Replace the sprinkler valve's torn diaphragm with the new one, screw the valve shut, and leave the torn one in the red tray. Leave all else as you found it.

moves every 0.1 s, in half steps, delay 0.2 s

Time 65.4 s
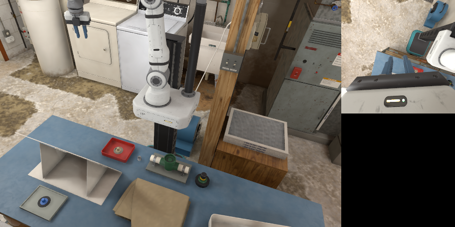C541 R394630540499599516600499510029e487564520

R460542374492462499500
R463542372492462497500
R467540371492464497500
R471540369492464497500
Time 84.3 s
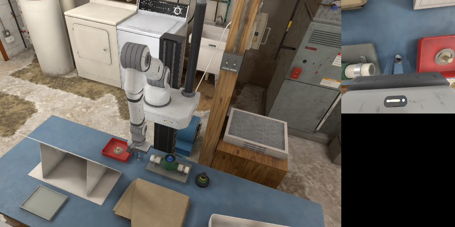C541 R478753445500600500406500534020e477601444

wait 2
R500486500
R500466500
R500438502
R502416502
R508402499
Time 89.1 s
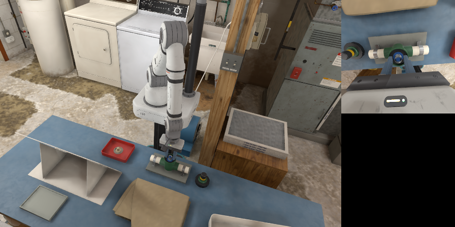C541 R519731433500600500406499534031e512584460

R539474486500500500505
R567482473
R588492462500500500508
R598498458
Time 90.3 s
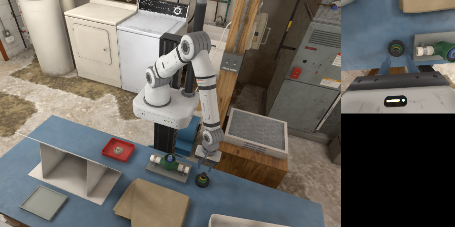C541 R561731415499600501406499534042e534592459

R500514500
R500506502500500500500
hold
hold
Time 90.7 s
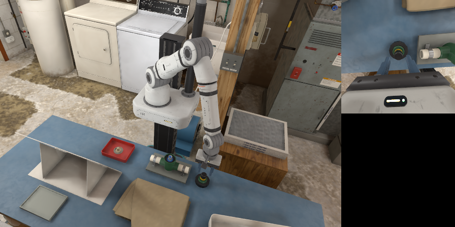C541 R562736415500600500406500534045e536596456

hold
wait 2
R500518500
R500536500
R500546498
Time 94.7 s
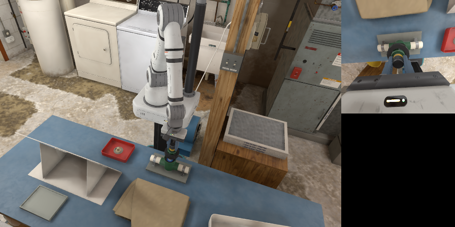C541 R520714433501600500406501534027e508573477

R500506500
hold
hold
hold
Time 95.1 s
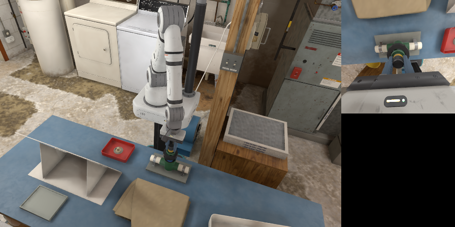C541 R519717433500600500406500534027e508575475

R500510502
R500520502
R500528502
R500528500
R500526500
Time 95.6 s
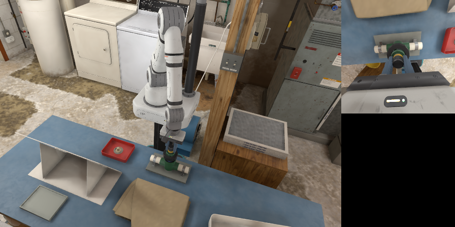C541 R519719433500600500406500534027e509576473

R500524500
R500518500
R500512500
hold
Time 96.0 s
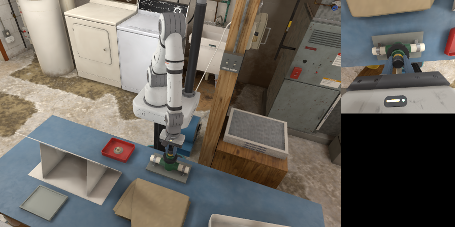C541 R519724433500600500406500534027e510579467

hold
R500504500500500500515
hold
hold
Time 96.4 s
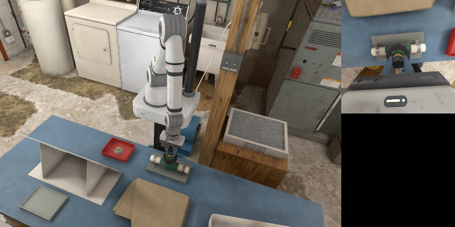C541 R519726433500600500406500534027e511580466

hold
R500498502500496500519
R500498502500474500500
R500500500500448500530
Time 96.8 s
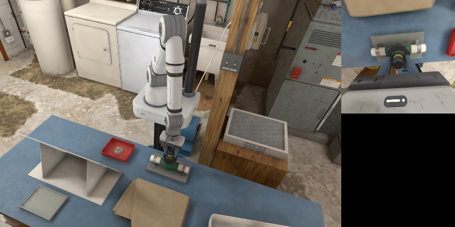C541 R519726433500600500406500534046e511580465

R500500500500422500500
R500500500500404500500
R500500500500396500500
R500500500500394502500
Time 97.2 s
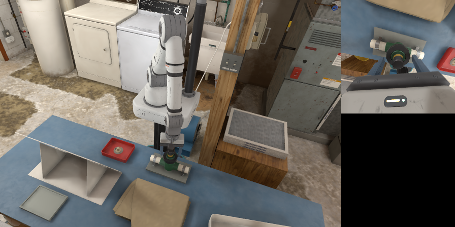C541 R519726433500600500400500492081e511580465

R500500500500394502500
R500502500500394500500
R500506500500394500500
R500508500500394502500
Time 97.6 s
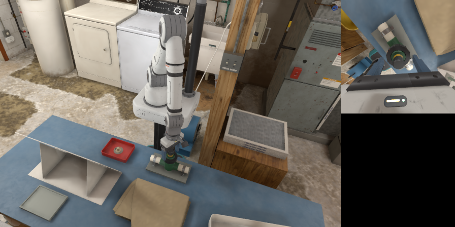C541 R519726433500600500433500426081e511580465

R500510500500394502500
R500512500500394500500
R500512500500394500500
R500512500500392500500
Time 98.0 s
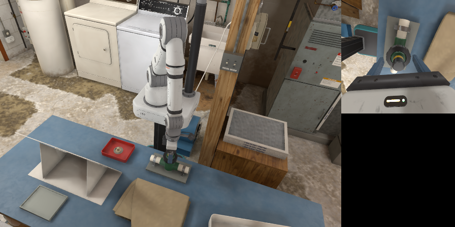C541 R519728433500600500503500400081e511581464

R500512500500392502500
R500512500500394502500
R500512500500394500500
R500510500500396500500
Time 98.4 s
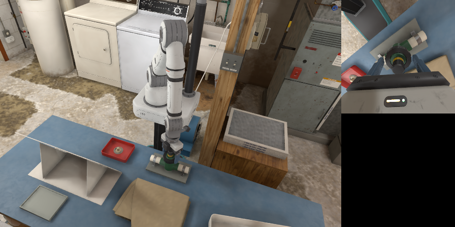C541 R519731433499600500572501431081e512583461

R500506500500410500500
R500504500500430500477
R500502500498460500500
hold
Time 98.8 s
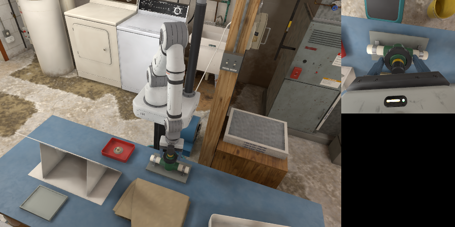C541 R519733433500600500600500492081e512584459

hold
hold
hold
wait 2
R500500500500518500500
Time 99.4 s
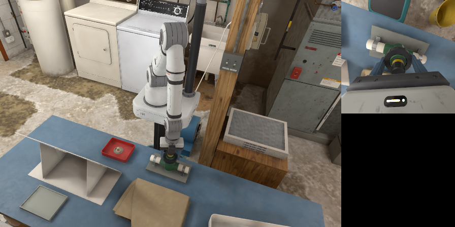C541 R519733433500600500600500504071e512585459

R500500500500540500500
R500500500500570498500
R500500500500592498500
R500500500500606498500
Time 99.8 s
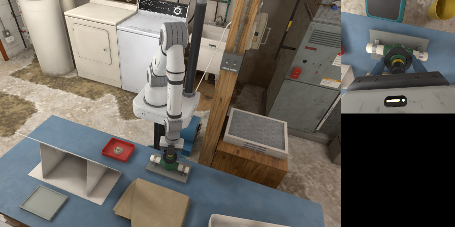C541 R519733433500600500599500485071e512585459

R500500500500608498500
R500500500500608498500
R500500500500608498500
R500500500498610498500
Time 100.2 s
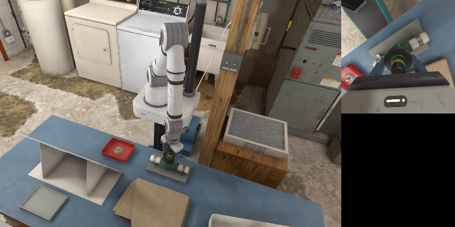C541 R519733433499600500562501422071e513585459

R500500500498610498500
R500500500498608498500
R500500500498608498500
R500500500498608498500
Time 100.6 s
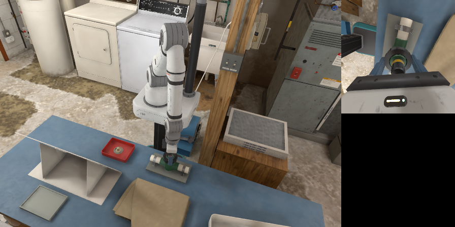C541 R519733433499600501488501401071e512585459

R500500500498608500500
R500500500498608500500
R500500500498610500500
R500500500500610500500
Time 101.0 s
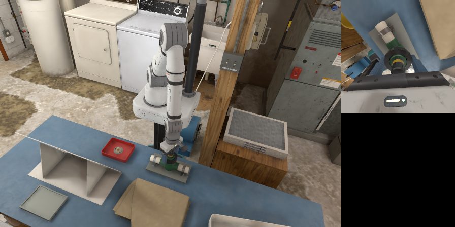C541 R519733433500600501422500437071e512585459

R500500500500608500500
R500500500500608500500
R500500500500608500500
R500500500500608500500
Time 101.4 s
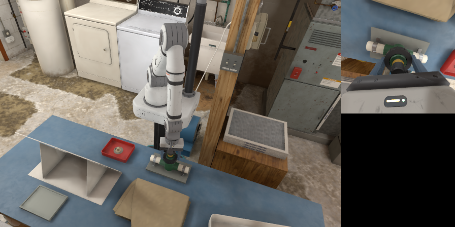C541 R519733433500600500401500511071e512585459

R500500500498608498500
R500500500498610498500
R500500500498610498500
R500500500498610498500
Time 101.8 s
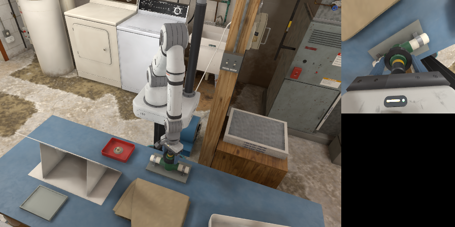C541 R519734433499600500437499577071e512585459

R500500500498608498500
R500500500498608498500
R500500500498608498500
R500500500498610500500
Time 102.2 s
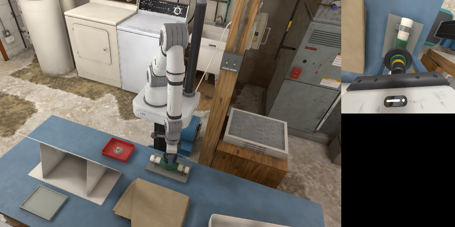C541 R519734433500600501510499600071e512585458

R500500500498606500500
R500500500498590500500
R500500500498570500500
R500500500498542500500
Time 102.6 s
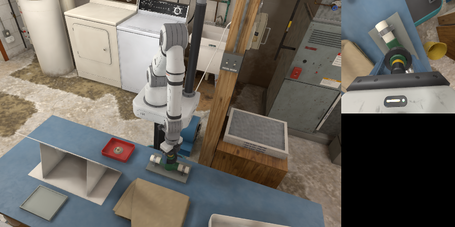C541 R519734433500600501576500565071e512585458

hold
hold
hold
R500500500500496500511
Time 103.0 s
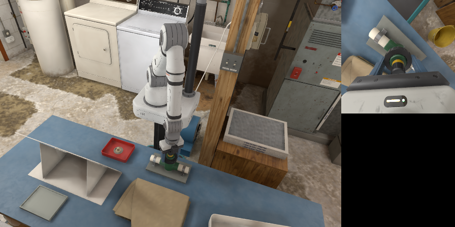C541 R519734433500600500590500544071e512585458

R500500500500490500500
R500500500500478500500
R500498500500460500500
R500498500500432502500
R500500500500408502500
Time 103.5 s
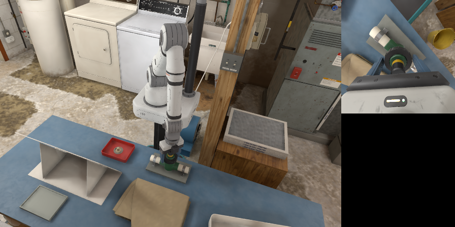C541 R519734433500600500586500551082e512585458

R500500500500394500500
R500500500500392500500
R500500500500392500500
R502500500500392500500
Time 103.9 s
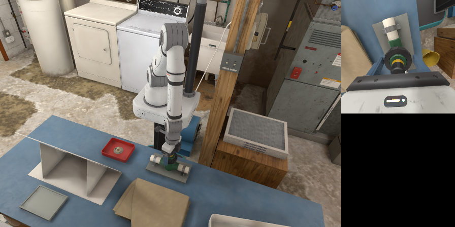C541 R519734433500600500543500590082e512585458

R500500500500392500500
R500500500500392502500
R500498500500392502500
R500498500500392500500
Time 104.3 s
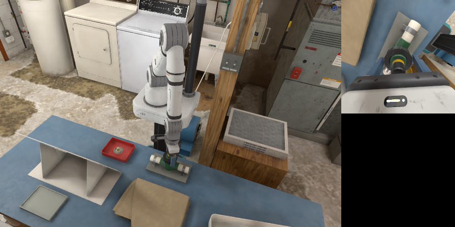C541 R519734433500600500467500594082e512585458

R500500500500392500500
R500500502500392502500
R500500502500392502500
R500500500500392500500
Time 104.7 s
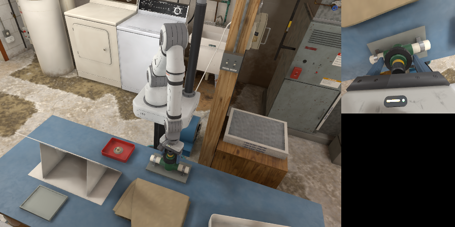C541 R519734433500600500410500544082e512585458

R498500500500392500500
R500500500500392502500
R500500500500392502500
R500500500500392502500
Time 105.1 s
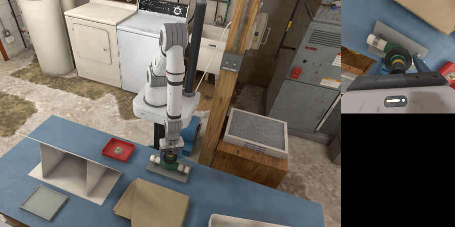C541 R519734433500600500405500468082e512585458

R500500500500392500500
R500498500500392500500
R500498500500392502500
R500500500500390502500
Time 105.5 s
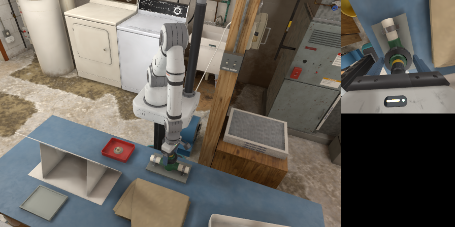C541 R519734433500600500455500411082e512585458

R500500500500392502500
R500500500500392500500
R500500500500392500500
R500500500500392500500
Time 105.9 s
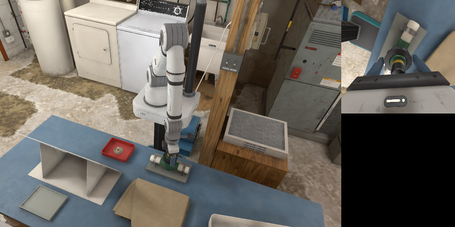C541 R519734433500600500531500405082e512585458

R500500500500392502500
R500498500500396502500
R500498500500414500500
R500500500500436500476
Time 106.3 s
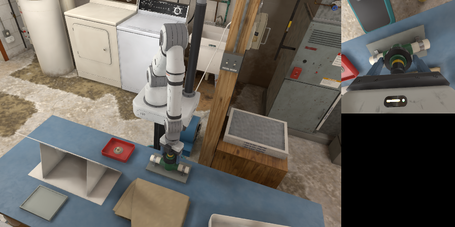C541 R519734433500600500589500454082e512585458

R500500500500462500500
R500500502500484500500
R500500500500510500500
R500500500500536500500
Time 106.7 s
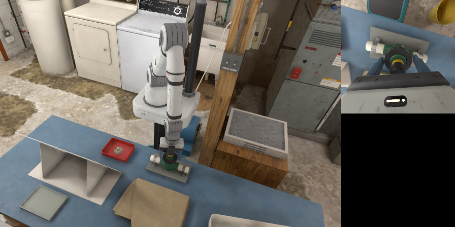C541 R519734433500600500600500500079e512585458

R500500500500568500500
R500500500500594498500
R500500500500608498500
R500500500500608498500
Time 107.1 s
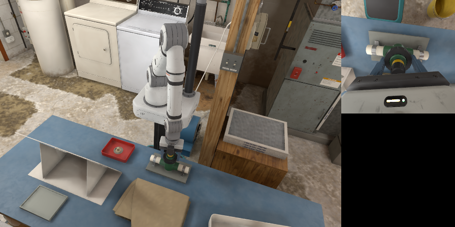C541 R519734433500600500597500477070e512585458

R500500500500608498500
R500500500498610498500
R500500500498610498500
R500500500498608498500
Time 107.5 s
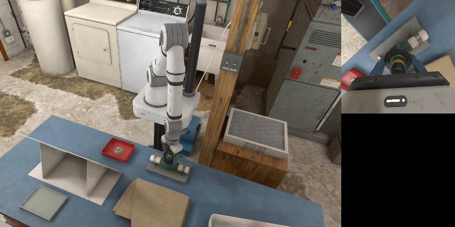C541 R519734433499600501554501416070e512585458

R500500500498608498500
R500500500498608500500
R500500500498608500500
R500500500498608500500
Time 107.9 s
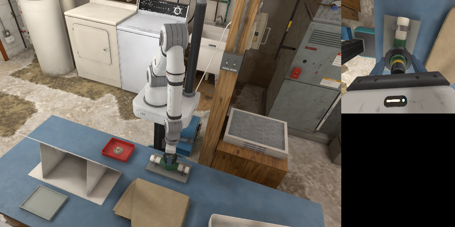C541 R519734433500600501479501402070e512585458

R500500500498610500500
R500500500498610500500
R500500500498608500500
R500500500498608500500
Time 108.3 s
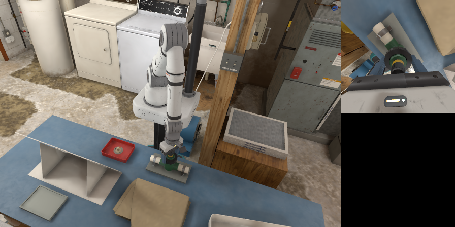C541 R519734433500600501416500446070e512585458

R500500500500608500500
R500500500500608500500
R500500500500608498500
R500500500500610498500
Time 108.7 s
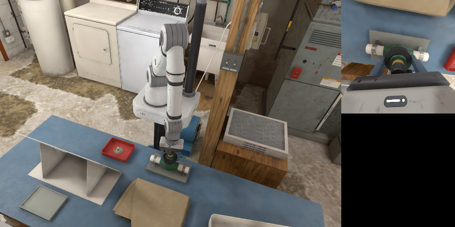C541 R519734433500600500402500520070e512585458

R500500500500610498500
R500500500498610498500
R500500500498608498500
R500500500498608498500
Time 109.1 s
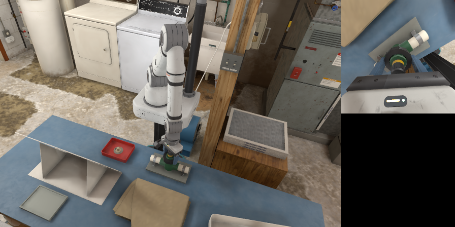C541 R519734433500600501445499583070e513586458

R500500500498608498500
R500500500498610500500
R500500500498610500500
R500500500498606500500
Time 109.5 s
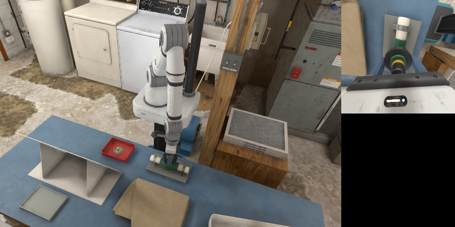C541 R519734433500600501519499598070e512586458

R500500500498590500500
R500500500498570500500
R500500500498540500500
R500500500498516500500
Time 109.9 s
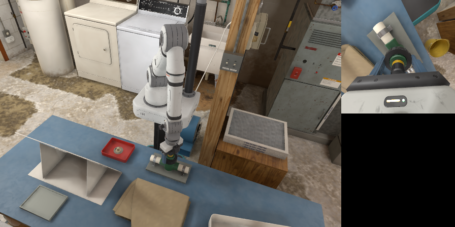C541 R519734433500600501580500560070e512586458

hold
hold
R500500500500496500512
R500500500500490500500
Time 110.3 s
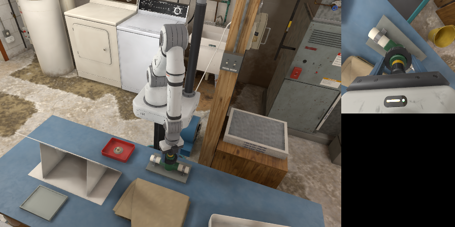C541 R519734433500600500590500544070e512586458

R500500500500478502500
R500500500500460502500
R500500500500432500500
R500500500500408500500
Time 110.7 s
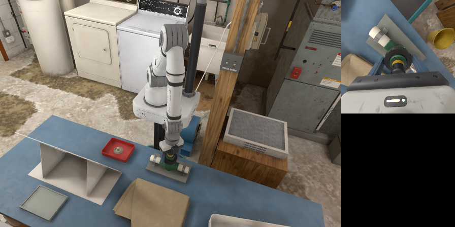C541 R519734433500600500586500550081e513586458

R500500500500394500500
R500500500500392500500
R500498500500392500500
R500498500500392502500
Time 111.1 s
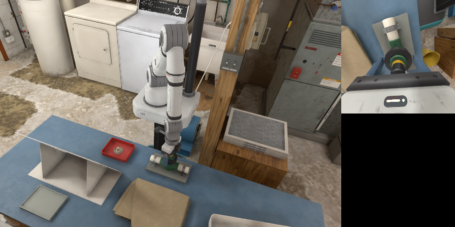C541 R519734433500600500543500590082e513586458

R500500502500392502500
R500500502500392500500
R500500500500392500500
R500500500500392500500
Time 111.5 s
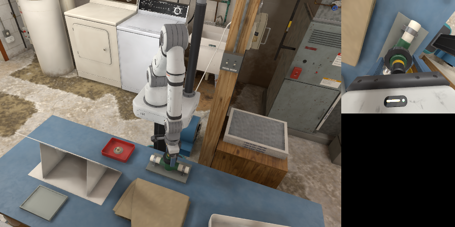C541 R519734433499600500467500594082e513586458

R502500500500392502500
R500500500500392502500
R500500500500392502500
R500500500500392500500
